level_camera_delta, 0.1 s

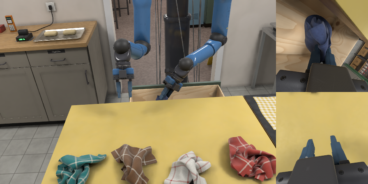R -106 626 957, -1 87 -50, -100 0 1, 40. L 84 785 1147, -58 79 -21, -74 -62 -27, 13. Base. Camera 1547, -4 54 84, 100 7 0

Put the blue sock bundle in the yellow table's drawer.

L458503498499517504498 B500500500
